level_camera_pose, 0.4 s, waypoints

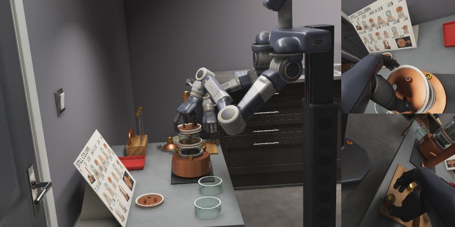R 183 708 2234, 0 100 -6, -3 -6 -100, 35, tips 15 22 124, 24 72 125, 6 72 125, -10 40 66, -21 39 59. L 31 521 1818, 2 99 11, 85 -8 52, 83, tips 15 2 125, 23 -96 126, 6 -96 125, -11 -43 56, -22 -42 50. Base. Camera 753, -2 24 97, 100 8 0
R546677809500600494497494400035t500500500i500500500m500500500r500500500l500500500 L508630705502599511585492552083t500500500i500500500m500500500r500500500l500500500 B500500500

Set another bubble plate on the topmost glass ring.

R546677808500600495497495400036 L508634705501599511585493553068t501481501i499510501m500510499
